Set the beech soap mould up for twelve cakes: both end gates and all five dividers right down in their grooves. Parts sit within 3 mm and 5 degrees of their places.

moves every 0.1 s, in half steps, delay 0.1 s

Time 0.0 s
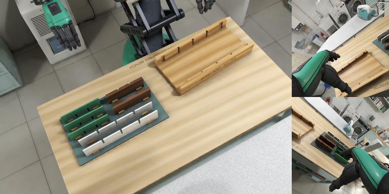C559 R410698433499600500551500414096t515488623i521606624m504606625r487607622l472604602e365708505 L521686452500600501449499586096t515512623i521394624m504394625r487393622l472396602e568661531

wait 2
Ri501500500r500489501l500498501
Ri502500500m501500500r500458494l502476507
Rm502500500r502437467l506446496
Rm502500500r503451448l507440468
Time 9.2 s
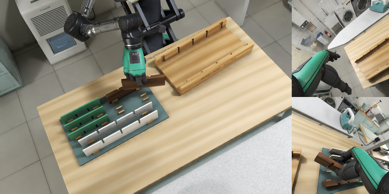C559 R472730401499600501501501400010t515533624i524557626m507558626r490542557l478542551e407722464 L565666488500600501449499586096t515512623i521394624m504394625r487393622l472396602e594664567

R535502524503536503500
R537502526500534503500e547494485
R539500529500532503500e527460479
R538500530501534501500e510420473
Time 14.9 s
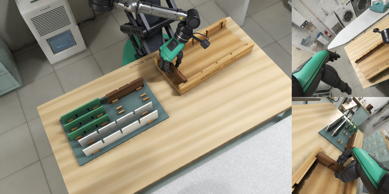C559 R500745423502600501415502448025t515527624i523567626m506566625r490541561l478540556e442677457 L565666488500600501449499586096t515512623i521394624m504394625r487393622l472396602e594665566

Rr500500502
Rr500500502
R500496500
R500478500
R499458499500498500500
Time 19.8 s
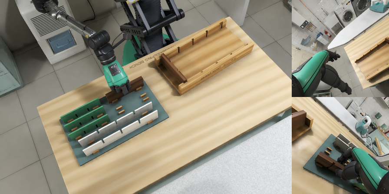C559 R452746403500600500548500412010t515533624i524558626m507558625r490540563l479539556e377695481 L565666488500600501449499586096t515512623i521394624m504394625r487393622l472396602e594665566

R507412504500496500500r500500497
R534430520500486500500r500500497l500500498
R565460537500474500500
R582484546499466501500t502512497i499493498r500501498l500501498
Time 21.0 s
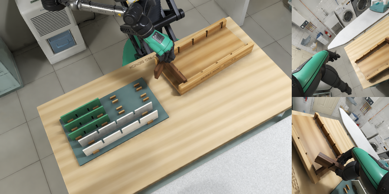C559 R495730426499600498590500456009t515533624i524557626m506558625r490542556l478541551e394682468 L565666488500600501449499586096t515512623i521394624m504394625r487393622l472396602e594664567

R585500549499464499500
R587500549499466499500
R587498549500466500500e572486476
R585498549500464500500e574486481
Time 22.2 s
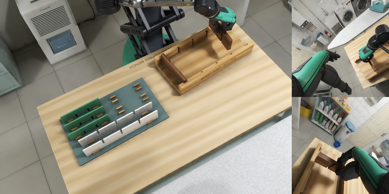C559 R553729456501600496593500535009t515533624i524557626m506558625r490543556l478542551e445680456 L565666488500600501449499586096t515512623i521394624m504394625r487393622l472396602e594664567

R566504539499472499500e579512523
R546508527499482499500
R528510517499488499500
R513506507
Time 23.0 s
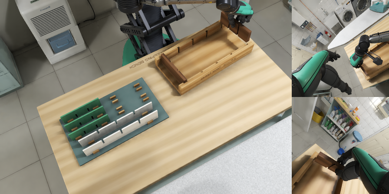C559 R567732464503600495585500553009t516533624i524557626m506558625r490543556l478542551e465685461 L565666488500600501449499586096t515512623i521394624m504394625r487393622l472396602e594664567

R499502501504502499500
R497506500506504497500
R497508500
R499508501501502499500
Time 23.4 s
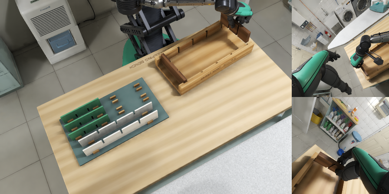C559 R567733464504600498586497552009t516533624i524557626m506558625r490543556l478542551e464686461 L565666488500600501449499586096t515512623i521394624m504394625r487393622l472396602e594664567

R501510501
R500510500
R499510501
R499510501
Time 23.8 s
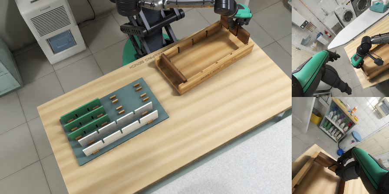C559 R567735464504600498586497551009t516533624i524557626m506558625r490543556l478542551e463687460 L565666488500600501449499586096t515512623i521394624m504394625r487393622l472396602e594664567

R497506503
R499502504
R500502500501500501500
R501506499506500503500
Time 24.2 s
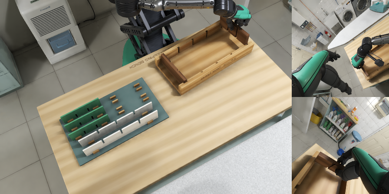C559 R566737464504600499586497551009t515533624i524557626m506558625r490543556l478542551e463688460 L565666488500600501449499586096t515512623i521394624m504394625r487393622l472396602e594664567

R501506499506500503500
R501504499503500503500
R501500499501500501500
hold
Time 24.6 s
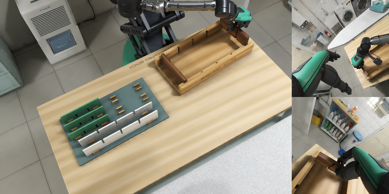C559 R567738464502600502586497551009t515533624i524557626m506558625r490543556l478542551e464689461 L565666488500600501449499586096t515512623i521394624m504394625r487393622l472396602e594664567

hold
R500510500501500501500
R500522500500498503500
R500530500500498503500
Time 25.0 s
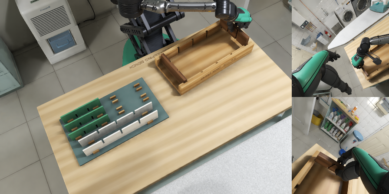C559 R567740464501600503586497551009t515533624i524557626m506558625r490543556l478542551e465690461 L565666488500600501449499586096t515512623i521394624m504394625r487393622l472396602e594664567

R500530500e504508501
R500524500
R500514500t501509498i499494498m500496498
R500508500t500503499i500498499m500499499
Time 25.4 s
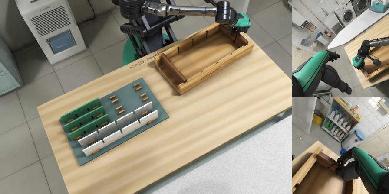C559 R567745464500600503585498552009t515533624i524557626m506558625r490543556l478542551e466692461 L565666488500600501449499586096t515512623i521394624m504394625r487393622l472396602e594664567

Rt500499500i500501500m500501500
Rt500499500i500501500m500502500
Rt500498500i500502500m500502500
Rt500498500i500502500m500502500
Rt500495500i499507500m500506500r500499501l500499501
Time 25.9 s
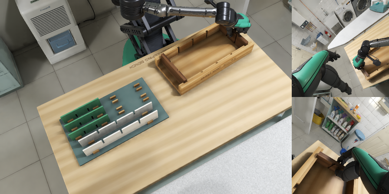C559 R567746464500600503585498552014t515530624i524559626m506560625r490543556l478542551e466693461 L565666488500600501449499586096t515512623i521394624m504394625r487393622l472396602e594664567

Ri499508500m500506500r500499502l500500503
Rt500498500r500498506l500499504
Rr500499504l501497504
Ri500500499l501498504
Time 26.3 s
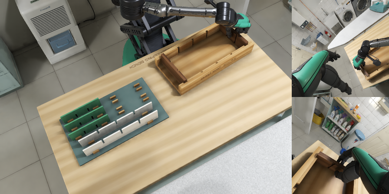C559 R567746464500600503585498552025t515526624i523567626m506566625r490541560l478541555e466693461 L565666488500600501449499586096t515512623i521394624m504394625r487393622l472396602e594664567

Rr500500502l501499504
hold
Rr500500502
Rr500500502
R499496501t500503500i500499500m500498500r500499503
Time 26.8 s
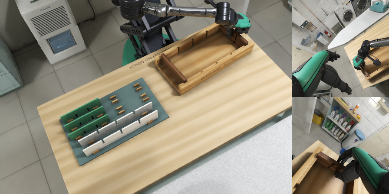C559 R567746464500600503585498552025t515527624i523567625m506566625r490541563l479539559e466693461 L565666488500600501449499586096t515512623i521394624m504394625r487393622l472396602e594664567

R499478501t500505500i500497500m500496500
R496460496500502500500t500505500i500497500m500496500
R479452479500508500500i500496500m500497500
R459456462500516500500t500503499i500499500m500499500
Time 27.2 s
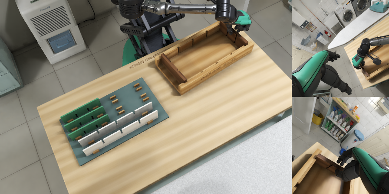C559 R566740463501600503586498551017t515531624i523564625m506563625r490540566l479539559e466691461 L565666488500600501449499586096t515512623i521394624m504394625r487393622l472396602e594664567

R438472443500524500500t500507498i500498500m500497499r500501498l500501499e431474476
R427490432501530501500t499500500i500501500m501500500r500501500l500500501e418478477
R423498427501532501500t500502500i500499500m500498500l501500500e417486481
R423500427499530501500t501506498i500497499m500497499r500500498l500500498e419490487
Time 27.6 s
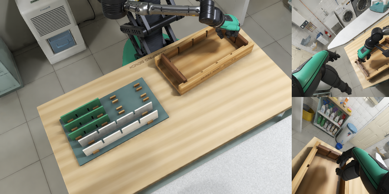C559 R552736450501600503594498533012t515535624i523563625m507561625r490541565l479539559e451686456 L565666488500600501449499586096t515512623i521394624m504394625r487393622l472396602e594665566

R424500429499530501500t500498500i500499500m500501500r500500501l501500500e425490492
R424500429500530503500t500495501l500500501e432492497
R424500426500530503500m500502501e434494501
R424500426499532501500e434498504
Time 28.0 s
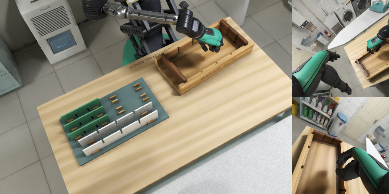C559 R535736435501600502599499510013t515534624i523561625m507561625r490540566l479539559e434684455 L565666488500600501449499586096t515512623i521394624m504394625r487393622l472396602e594664567

R423500427499532501500e441498505
R423498427500530500500e443498508
R424498429500530500500e452500508
R426498427500530503500e455500511
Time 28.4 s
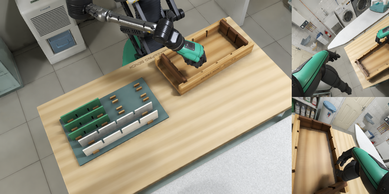C559 R517736419502600502599499486014t515532624i523561625m506561625r490541566l479539560e420683456 L565666488500600501449499586096t515512623i521394624m504394625r487393622l472396602e594665566

R424498426499530501500e462498510
R423502427499532501500
R424498426499532501500
R426498427499530501500
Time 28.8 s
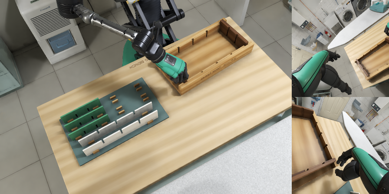C559 R500736403501600501593499463014t515532624i523561625m506561625r490541566l479539560e410684459 L565666488500600501449499586096t515512623i521394624m504394625r487393622l472396602e594665566

R424500429499530501500
R424500429499532501500e483500506
R424498426499532501500e490498504
R424498426500530500500e496500501
